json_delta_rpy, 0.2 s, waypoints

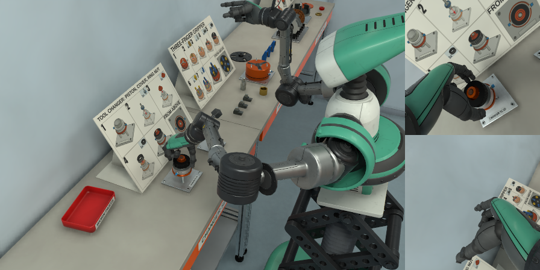R 550 -222 469, 88 46 -8, 46 -89 -3, 72, tips 15 -12 123, 15 106 124, 6 44 75, -10 40 66, -21 39 60. L 525 177 87, 0 1 -100, -100 8 0, 68, tips 15 -5 125, 24 -88 126, 7 -88 126, -10 -41 63, -22 -40 56. Base. Camera 16 1073 966, 35 -72 -60, -90 -43 0

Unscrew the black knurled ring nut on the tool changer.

{"right": {"position": {"x": 0.0, "y": -0.2, "z": 0.2}, "rotation": {"roll": 0.0, "pitch": 0.0, "yaw": -0.1}, "grip": 0.74, "thumb": {"thumb_x": -0.2, "thumb_y": 0.3, "thumb_z": 0.1}, "index": {"index_x": 0.1, "index_y": 0.1, "index_z": 0.3}, "middle": {"middle_x": 0.0, "middle_y": 0.0, "middle_z": -0.1}, "ring": {"ring_x": 0.0, "ring_y": -0.1, "ring_z": 0.6}, "little": {"little_x": 0.3, "little_y": 0.0, "little_z": -0.2}}, "left": {"position": {"x": 0.0, "y": 0.8, "z": -0.1}, "rotation": {"roll": -0.4, "pitch": -0.2, "yaw": -22.7}, "grip": 0.69, "thumb": {"thumb_x": 0.0, "thumb_y": -1.3, "thumb_z": -0.1}, "index": {"index_x": 0.0, "index_y": -0.4, "index_z": 0.0}, "middle": {"middle_x": 0.0, "middle_y": 0.2, "middle_z": 0.0}, "ring": {"ring_x": 0.0, "ring_y": 0.0, "ring_z": 1.6}, "little": {"little_x": 0.7, "little_y": 0.3, "little_z": 1.6}}, "base": {"forward": 0.1, "left": -0.2, "turn_left": 0.0}}
